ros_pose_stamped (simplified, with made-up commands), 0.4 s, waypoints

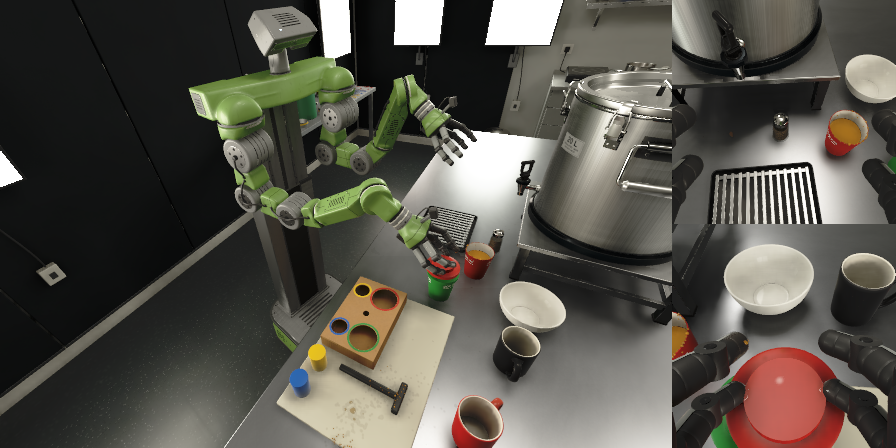R 681 -26 176, 75 27 -60, 34 -94 1, 43, tips 18 -30 147, 18 30 147, -18 34 148, -18 -34 147. L 543 261 339, 78 11 -61, 14 -99 1, 110, tips 18 63 147, 18 -63 147, -18 -63 147, -18 63 147. Base. Camera 913 -609 751, -60 53 -60, 70 71 -8
right_pose: {position: {x: 0.6806, y: -0.0261, z: 0.1763}, orientation: {x: -0.881, y: -0.156, z: -0.441, w: 0.075}}
right_gripper: {position: 0.0432}
right_thumb: {thumb_x: 0.0184, thumb_y: -0.0295, thumb_z: 0.1468}
right_index: {index_x: 0.0184, index_y: 0.0297, index_z: 0.1467}
right_middle: {middle_x: -0.0184, middle_y: 0.0339, middle_z: 0.1476}
right_ring: {ring_x: -0.0184, ring_y: -0.0341, ring_z: 0.1473}
left_pose: {position: {x: 0.5430, y: 0.2606, z: 0.3386}, orientation: {x: -0.896, y: -0.066, z: -0.439, w: 0.030}}
left_gripper: {position: 0.1100}
left_thumb: {thumb_x: 0.0184, thumb_y: 0.0628, thumb_z: 0.1466}
left_index: {index_x: 0.0184, index_y: -0.0632, index_z: 0.1467}
left_middle: {middle_x: -0.0184, middle_y: -0.0632, middle_z: 0.1467}
left_ring: {ring_x: -0.0184, ring_y: 0.0629, ring_z: 0.1470}
base: {forward: 0.0000, left: 0.0000, turn_left: 0.000}

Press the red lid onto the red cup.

right_pose: {position: {x: 0.6718, y: 0.0661, z: 0.1705}, orientation: {x: -0.876, y: -0.185, z: -0.436, w: 0.092}}
right_gripper: {position: 0.0438}
right_thumb: {thumb_x: 0.0184, thumb_y: -0.0298, thumb_z: 0.1468}
right_index: {index_x: 0.0184, index_y: 0.0301, index_z: 0.1468}
right_middle: {middle_x: -0.0184, middle_y: 0.0198, middle_z: 0.1446}
right_ring: {ring_x: -0.0184, ring_y: -0.0201, ring_z: 0.1443}
left_pose: {position: {x: 0.5431, y: 0.2608, z: 0.3386}, orientation: {x: -0.896, y: -0.066, z: -0.439, w: 0.030}}
left_gripper: {position: 0.1104}
left_thumb: {thumb_x: 0.0184, thumb_y: 0.0630, thumb_z: 0.1465}
left_index: {index_x: 0.0184, index_y: -0.0635, index_z: 0.1463}
left_middle: {middle_x: -0.0184, middle_y: -0.0635, middle_z: 0.1463}
left_ring: {ring_x: -0.0184, ring_y: 0.0633, ring_z: 0.1470}
base: {forward: 0.0000, left: 0.0001, turn_left: 0.000}
